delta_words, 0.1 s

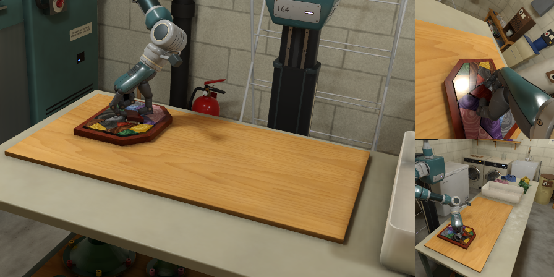R -151 615 1392, 4 100 1, -92 4 -38, 17, tips 17 25 107, 17 68 108, 7 45 62, -10 43 56, -22 42 51. Base. Camera 656, 3 43 90, 100 -7 0

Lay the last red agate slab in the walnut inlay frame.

R down 5 tipaway 0 close 15t500505498i501493497m500500500r500499499l500500500 B500500500
